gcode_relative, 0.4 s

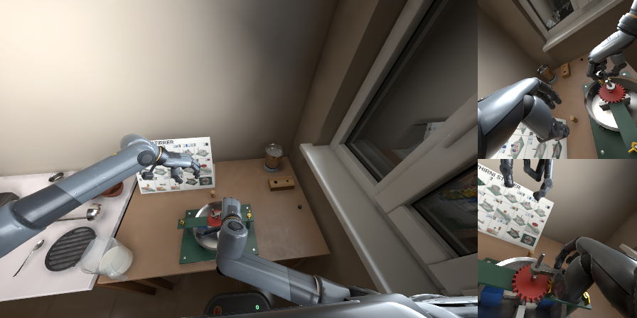R 427 29 186, 25 16 -95, 96 -19 22, 1, tips 16 33 107, 25 56 109, 6 45 63, -14 43 56. L 530 167 293, 0 -1 -100, -42 91 -1, 44, tips 17 -16 124, 26 -77 125, 6 -77 125, -13 -41 67. Base. Head -4 46. Camera 130 -6 799, 69 -5 -72, -7 -100 0

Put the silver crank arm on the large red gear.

T1 G91 G1 X0.2 Y0.0 Z-3.9 A0.0 B0.0 C0.0 S0.0
T1 M100 (thumb) -4.3 -11.1 5.9
T1 M100 (index) -0.3 10.2 9.1
T2 G91 G1 X0.0 Y0.0 Z0.0 A0.0 B0.0 C0.0 S44.2
